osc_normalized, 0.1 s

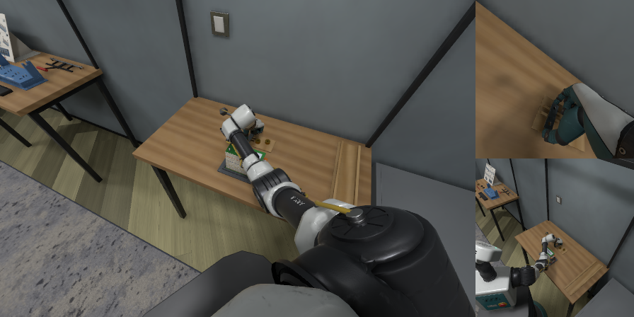R 584 -483 25, 0 0 -100, 46 -89 0, 37, tips 15 11 124, 15 82 125, 6 44 74, -10 40 66, -21 39 59. Base. Head -34 49. Camera 77 -59 660, 52 -36 -77, -56 -83 1

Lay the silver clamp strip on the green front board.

[0.000, 0.000, 0.000, 0.000, 0.000, 0.000, 0.55, 0.000, 0.030, 0.000, 0.000, -0.021, 0.000, 0.000, 0.000, -0.015, 0.000, -0.001, -0.009, -0.001, 0.000, -0.012, 0.000, 0.000, 0.000, 0.000, 0.000]
